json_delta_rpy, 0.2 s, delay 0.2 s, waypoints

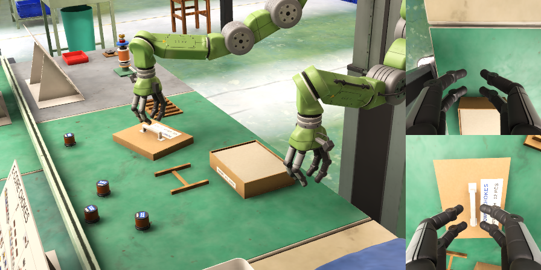R 580 -418 91, 0 0 -100, -99 -16 0, 29, tips 18 -25 147, 18 20 146, -18 20 146, -18 -20 146. L 462 204 98, 0 0 -100, 98 -18 0, 24, tips 19 20 146, 18 -20 147, -18 -20 146, -18 20 146. Base. Camera 1313 1032 779, -49 -76 -43, -83 56 -5

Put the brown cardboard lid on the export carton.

{"right": {"position": {"x": 0.8, "y": 0.9, "z": -31.1}, "rotation": {"roll": -0.2, "pitch": 0.0, "yaw": -0.3}, "grip": 0.24, "thumb": {"thumb_x": 0.0, "thumb_y": 2.1, "thumb_z": 0.0}, "index": {"index_x": 0.0, "index_y": 3.3, "index_z": 0.2}, "middle": {"middle_x": 0.0, "middle_y": 3.1, "middle_z": 0.1}, "ring": {"ring_x": 0.0, "ring_y": -2.9, "ring_z": 0.2}}, "left": {"position": {"x": 0.3, "y": 0.1, "z": -0.2}, "thumb": {"thumb_x": 0.0, "thumb_y": 0.0, "thumb_z": 0.1}, "index": {"index_x": 0.0, "index_y": 0.7, "index_z": 0.3}, "middle": {"middle_x": 0.0, "middle_y": 0.3, "middle_z": -0.7}, "ring": {"ring_x": 0.0, "ring_y": 0.1, "ring_z": -0.1}}, "base": {"forward": 0.8, "left": -0.6, "turn_left": 0.0}}
